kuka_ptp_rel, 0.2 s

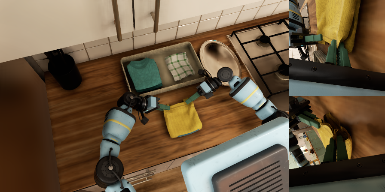R joints 103 23 -63 58 123 -80 11, 614 -51 949, -20 84 -51, 21 -47 -86, 4. L joints 124 27 -109 61 -15 67 -8, 611 64 950, -20 -85 -49, 20 46 -87, 4. Torso joints 368. Base. Camera 262 283 1944, 40 -12 -91, -28 -96 1

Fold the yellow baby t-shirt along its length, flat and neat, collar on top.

R: PTP_REL {A1 -0.25, A2 -0.39, A3 -0.05, A4 -1.00, A5 0.19, A6 -0.27, A7 0.56}
R: GRIP(1.7)
L: PTP_REL {A1 -0.28, A2 -0.62, A3 -0.27, A4 -1.03, A5 0.17, A6 0.49, A7 1.07}
L: GRIP(1.9)
